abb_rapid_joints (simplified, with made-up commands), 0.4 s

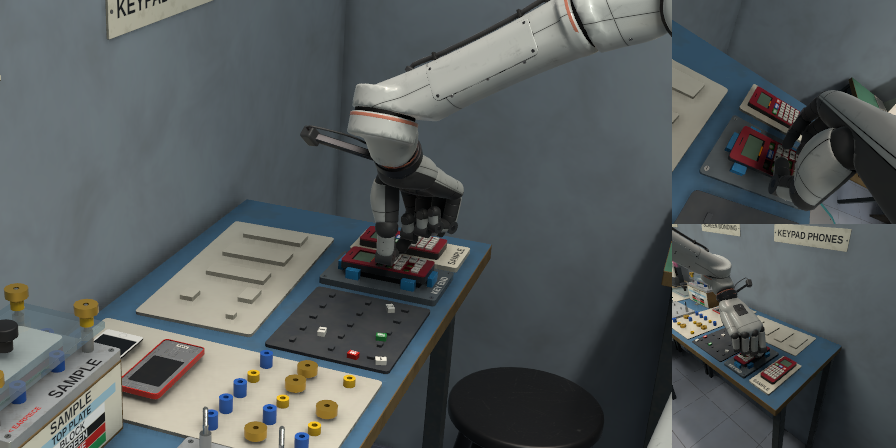R joints -4 19 104 -63 79 93, 600 -94 38, 1 0 -100, -1 -100 0, 6, tips 25 47 154, 25 87 157, 9 62 102, -14 60 89, -32 58 80. Torso joints 425. Base. Camera 42 1292 705, 40 -83 -38, -89 -45 5
MoveAbsJ [-4.4,18.9,103.7,-63.3,79.1,92.6], v10, fine, tool0;
g_MoveTo 5.9;
Set_thumb [24.6,47.0,154.4];
Set_index [25.0,86.8,157.0];
Set_middle [9.0,61.6,101.9];
Set_ring [-14.5,59.5,89.0];
Set_little [-31.6,57.9,80.0];
Set_torso [425.0];
Set_base [0.0,0.0,0.0];

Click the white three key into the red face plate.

MoveAbsJ [-4.7,19.5,104.4,-63.1,78.1,94.0], v30, fine, tool0;
g_MoveTo 5.6;
Set_thumb [24.5,47.1,154.4];
Set_index [24.9,86.4,156.8];
Set_middle [9.0,61.4,104.4];
Set_ring [-14.4,58.5,92.6];
Set_little [-31.1,56.9,83.2];
Set_base [0.1,-0.1,0.0];
